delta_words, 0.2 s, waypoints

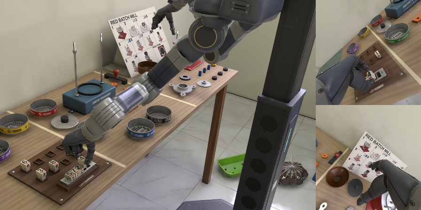R 58 490 1642, 0 100 0, -81 0 59, 96, tips 15 -12 123, 21 106 124, 4 106 125, -13 107 122, -28 104 102. L -188 675 857, 0 100 0, 85 0 -52, 12, tips 15 -28 124, 15 -64 125, 7 -45 63, -10 -43 56, -22 -42 51. Base. Camera 742, 3 48 88, 100 -7 0

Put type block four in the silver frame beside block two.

R right 0 tipaway 0 L down 1 tipaway 0 close 12t501488497i501512497m500501501r500500500l500500500 B500500500
